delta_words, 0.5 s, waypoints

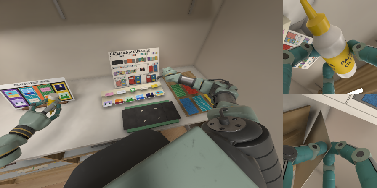R 226 503 717, 10 44 89, 5 -90 44, 0, tips 0 -13 144, 6 0 146, -6 1 146. L -438 393 283, 3 19 98, -93 -36 10, 34, tips 0 36 147, 18 -9 145, -15 -12 145. Base. Head -29 49. Camera 609, 0 75 66, 100 0 0

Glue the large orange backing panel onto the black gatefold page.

R up 46 away 1 tipaway 0 close 1t500504498i489497494m511496494 L right 1 close 16t500476491i499510497m506519493 B500500500
